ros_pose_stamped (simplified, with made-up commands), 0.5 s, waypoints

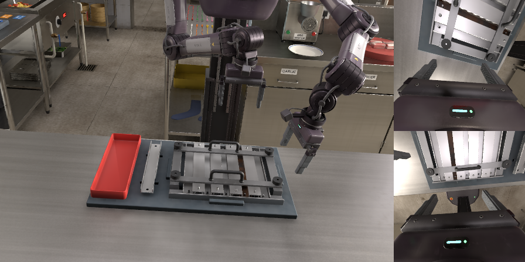R 375 20 208, 0 0 -100, 0 -100 0, 110. L 534 172 126, -9 -19 -98, -97 -21 13, 110. Base. Camera 1433 -131 739, -85 2 -52, -2 100 7
right_pose: {position: {x: 0.3751, y: 0.0199, z: 0.2082}, orientation: {x: 1.000, y: 0.000, z: -0.001, w: 0.001}}
right_gripper: {position: 0.1100}
left_pose: {position: {x: 0.5343, y: 0.1724, z: 0.1257}, orientation: {x: 0.778, y: -0.620, z: 0.026, w: 0.102}}
left_gripper: {position: 0.1100}
base: {forward: 0.0000, left: 0.0000, turn_left: 0.000}

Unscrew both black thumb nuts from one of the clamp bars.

right_pose: {position: {x: 0.3748, y: 0.0195, z: 0.2079}, orientation: {x: 1.000, y: 0.000, z: -0.001, w: 0.000}}
left_pose: {position: {x: 0.5781, y: 0.1334, z: 0.1576}, orientation: {x: 0.684, y: -0.729, z: 0.000, w: 0.001}}
base: {forward: -0.0001, left: -0.0001, turn_left: 0.000}
